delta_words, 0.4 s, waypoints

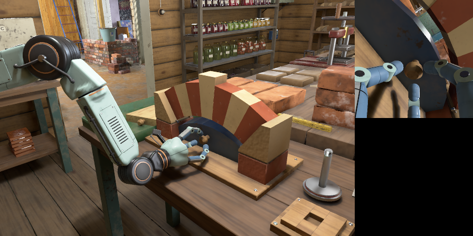R 55 401 788, 73 3 69, 61 -50 -62, 35, tips 0 -26 146, 22 12 145, -22 13 145. Base. Camera 454, -2 37 93, 100 4 0

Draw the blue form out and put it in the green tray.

R right 17 down 1 away 15 tipaway 0 open 5t500498501i503502501m498501501 B500500500
